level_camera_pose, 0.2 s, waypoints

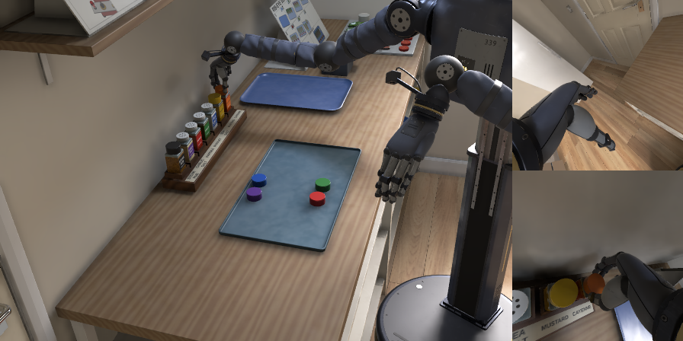R -183 883 1914, 0 100 0, -53 0 85, 36, tips 13 23 124, 25 73 125, 7 74 125, -10 43 56, -22 42 51. L 242 677 980, 0 100 0, 72 0 70, 96, tips 15 12 123, 21 -106 124, 4 -106 125, -13 -107 122, -28 -104 102. Base. Camera 1882, -4 54 84, 100 7 0
R454721729500600500447500585036t500500500i500500500m500500500r500500500l500500500 L560669495500600500572500570096t500500500i500500500m500500500r500500500l500500500 B500500500

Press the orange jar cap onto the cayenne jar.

R454725728500600500447500585021t507544481i496476493m498477491r500499500l501499501
